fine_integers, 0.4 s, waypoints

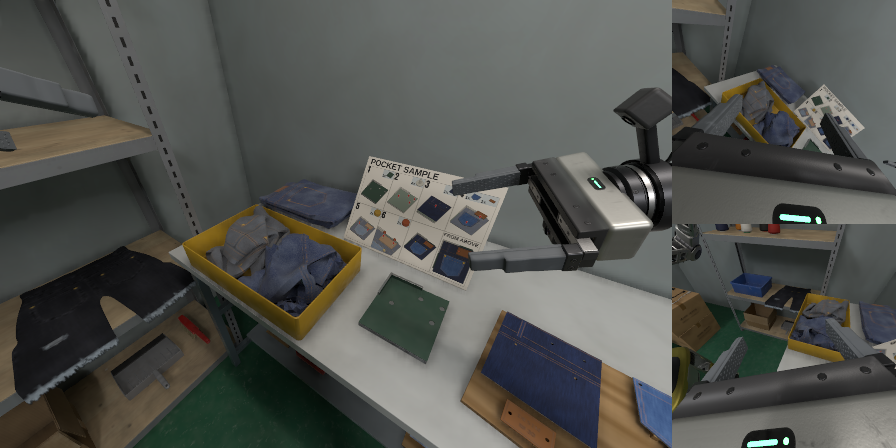R 341 -214 1201, 39 86 -34, 92 -34 21, 110. L 449 241 1301, 87 -31 -38, -20 -93 30, 110. Base. Camera 128 -15 1361, 81 -15 -57, -18 -98 0
34084,-21380,120063,-17226,-14011,-14032,11000,44881,24091,130071,23421,-62,14820,11000,0,0,0

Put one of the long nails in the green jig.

33977,-21460,120103,-17221,-14021,-14031,11000,44819,24077,130118,23415,-63,14838,11000,325,-106,-2510
